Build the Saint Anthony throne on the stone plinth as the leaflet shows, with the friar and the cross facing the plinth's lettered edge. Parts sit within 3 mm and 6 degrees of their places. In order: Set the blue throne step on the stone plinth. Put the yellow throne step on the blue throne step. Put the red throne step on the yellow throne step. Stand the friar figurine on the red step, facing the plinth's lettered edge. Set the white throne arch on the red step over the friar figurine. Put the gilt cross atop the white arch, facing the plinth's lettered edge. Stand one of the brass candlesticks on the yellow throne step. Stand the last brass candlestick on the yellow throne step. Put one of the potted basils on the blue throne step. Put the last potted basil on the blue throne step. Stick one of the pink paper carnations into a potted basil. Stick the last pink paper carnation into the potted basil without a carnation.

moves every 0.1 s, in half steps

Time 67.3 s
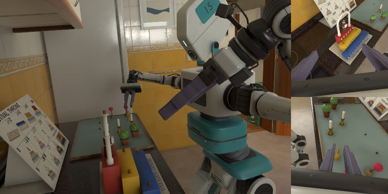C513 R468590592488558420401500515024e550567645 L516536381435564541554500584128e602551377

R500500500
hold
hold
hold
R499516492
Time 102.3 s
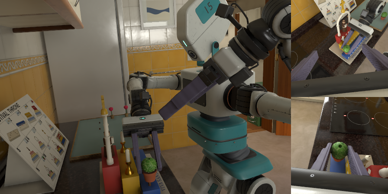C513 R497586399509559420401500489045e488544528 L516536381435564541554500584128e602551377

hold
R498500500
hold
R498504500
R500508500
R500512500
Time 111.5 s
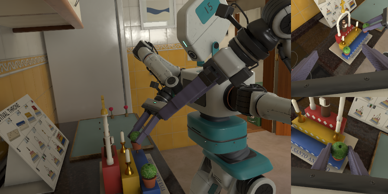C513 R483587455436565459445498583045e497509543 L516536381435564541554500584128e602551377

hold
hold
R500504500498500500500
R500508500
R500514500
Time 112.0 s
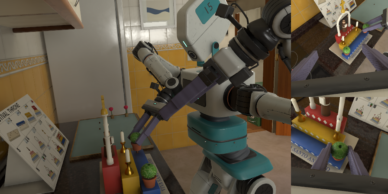C513 R483588455436565458445499583045e497509543 L516536381435564541554500584128e602551377

R500516500
R500516500
R500514502
hold
R500502500
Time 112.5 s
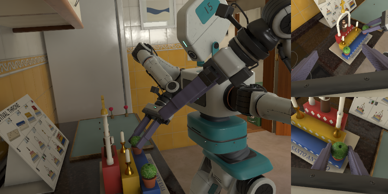C513 R483591455436565458445499583045e496511542 L516536381435564541554500584128e602551377

hold
hold
R500502500500500500514
hold
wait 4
R502488502
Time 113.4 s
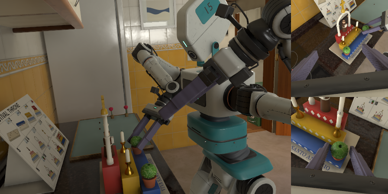C513 R483591455436565458445499583059e496511541 L516536381435564541554500584128e602551377

R509470507500502500500
R514448519500506500500e516466523
R519426532500510500500e525456532
R517414549500518500466e528452540
R510414565500526500500e530454541
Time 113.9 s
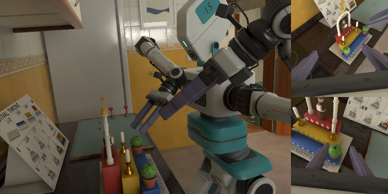C513 R487576462433565463452500587059e501502548 L516536381435564541554500584128e602551377

R501422578500532500500e530460543
R492434589500538500500e526466546
R483448600500540500500e523472548
R478462607502540500500
R472476611502540500500
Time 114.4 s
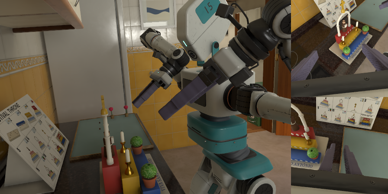C513 R484559487425565487482500598025e507494562 L516536381435564541554500584128e602551377

R466486612500540500500
R464494612500540500500
R462500612502540500500e503500552
R462508610502538500500e503504550
R462514608502538500500
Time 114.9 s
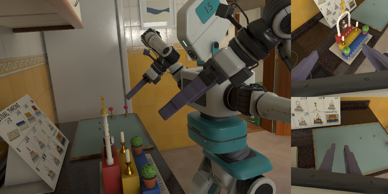C513 R475558517425565514518500598025e508494577 L516536381435564541554500584128e602551377

R462518608500540502500
R464524606500540502500
R468526605500538500500
R472528605502538500500e494520545
R478526607502538500500e498520546
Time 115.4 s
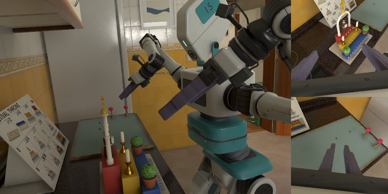C513 R466565546435565539551500586025e505499591 L516536381435564541554500584128e602551377

R486522608500538500500e501524552
R492516611500538502500e505528558
R496510613500538502500e510530559
R498508611502538500500e514532561
R500510610502538500500e516536561
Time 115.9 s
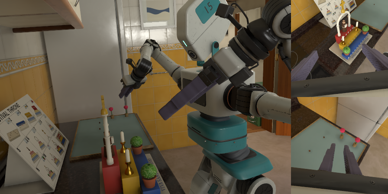C513 R464569576452565559578500562025e507507608 L516536381435564541554500584128e602551377

R502518610500538500500e516542561
R502528608500536502500e516546559
R499542599502528502500e513550553
R496558583502520500500e510554545
R494560561502512500500e503554536
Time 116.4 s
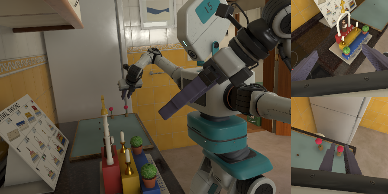C513 R464579603471565571593500537025e511521623 L516536381435564541554500584128e602551377

R493550537e498548526
R494532519500502502500e495534513
hold
R500502500500500500500
hold
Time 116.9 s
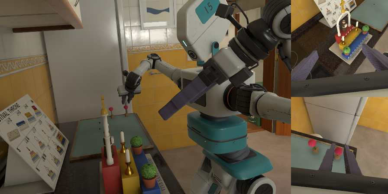C513 R463586608473564572594500535025e511528627 L516536381435564541554500584128e602551377

hold
R495508511
R492516519
R492518521
R494518517e505524514
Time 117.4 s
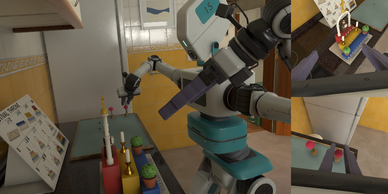C513 R462589612473564572594500535025e512531629 L516536381435564541554500584128e602551377

R497518510e501524510
R498518504e496520504
R500518500e496514502
R500518500e496514500
R500518500e496514502
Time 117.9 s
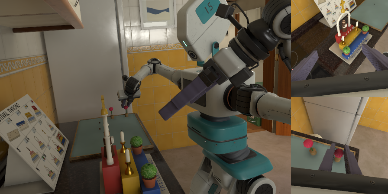C513 R461594613473564572594500535025e512536631 L516536381435564541554500584128e602551377

R500522500e496514502
R500524502e496514500
R500520502e498514502
R502512500e498510500
hold
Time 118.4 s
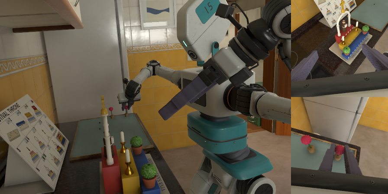C513 R461598613473564572594500535025e511539631 L516536381435564541554500584128e602551377

R500502500
hold
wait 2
R500488500
R500474500e506484499
R498466498e506474495
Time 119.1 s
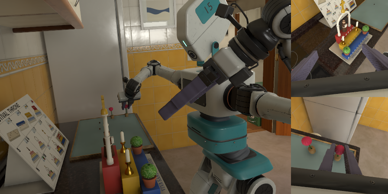C513 R461596613473565572594500535025e511538631 L516536381435564541554500584128e602551377

R497464492e501468490
R491462469e481456472
R485460443e463442447
R480468417
R479478402
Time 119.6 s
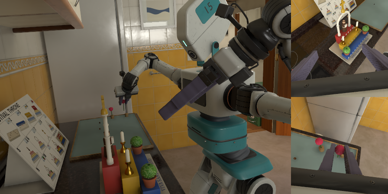C513 R458586601473564572594500535025e505525620 L516536381435564541554500584128e602551377

R486484395
R500482396e457458406
R519472404e483440405
R536460410e509422407
R543450418e528418411
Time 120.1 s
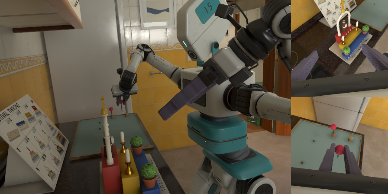C513 R461579574473564572594500535025e497510594 L516536381435564541554500584128e602551377

R543444422e538424416
R541444424e541438424
R538446430e542450432
R525458445e537462444
R515472462e525478462
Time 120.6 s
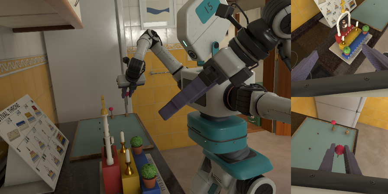C513 R471564555473564572594500535025e507493574 L516536381435564541554500584128e602551377

R506488481
hold
R498500500
hold
hold
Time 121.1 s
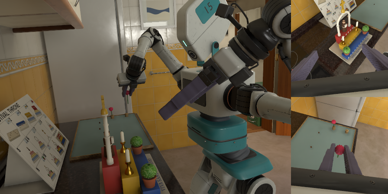C513 R471563552473564572594500535025e508493572 L516536381435564541554500584128e602551377

B500500501
B495500510
B489500522
R504498500 B485500528
L506498499 B488500522
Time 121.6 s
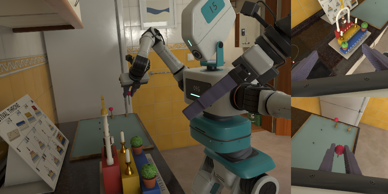C513 R474563547469564570591500541025e509493569 L529536378433564537548500588128e613551379

L498500500
hold
hold
hold
hold
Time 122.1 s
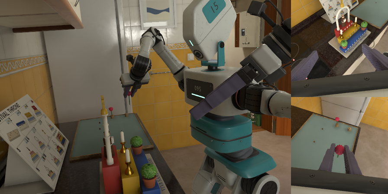C513 R474563546468564570591500541025e509493568 L530536378433564537548500588128e616551380

hold
hold
hold
R502490484500498500500
R505480465500496500500
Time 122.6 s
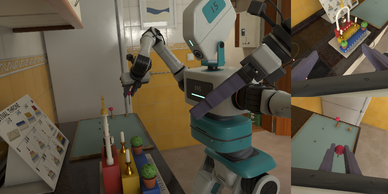C513 R474561544468565569591500542025e510492567 L530536378433564537548500588128e616551380

R508476435500486500500
R508478415500474500500
R506484413502466500500
R505490421502462500500
R503492429500462498500
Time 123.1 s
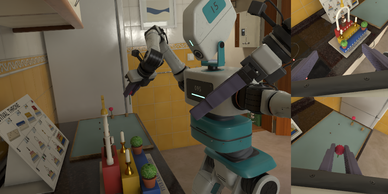C513 R476557523450564559576499565025e513491555 L530536378433564537548500588128e616551380

R502492432498462498500
R504494431500462500500
R504494431500460500500
R504494433500460498500
R506494433500462498500
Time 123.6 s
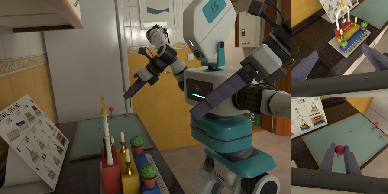C513 R477555504434565537548498588025e515491551 L530536378433564537548500588128e616551380

R506494431500462500500
R505494429500460500500
R508496431500460498500
R508496431500462498500e502500496
R507494429500462500500
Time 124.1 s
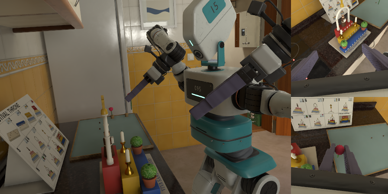C513 R479554485425565512513498599025e515491549 L530536378433564537548500588128e616551380

R509494429500460500500
R510496431500460498500
R508496431498462498500
R509494429498462500500
R512494431500460500500
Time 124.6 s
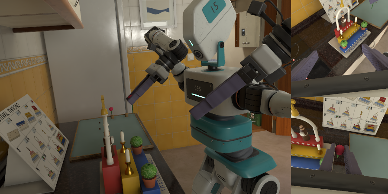C513 R481552466426566484477497597025e513493548 L530536378433564537548500588128e616551380

R512496431500460498500
R512496431500462498500
R512496431500462500500
R514494430500460500500e484514498
R514494432500460500500
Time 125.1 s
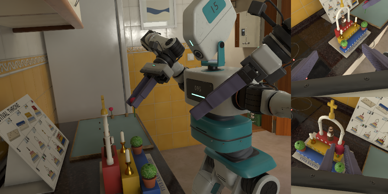C513 R485551447438567459443497582025e508497547 L530536378433564537548500588128e616551380

R516494432498460498500
R516496432498460498500
R514494432500462500500
R516494432500462500500
R518494432500460498500
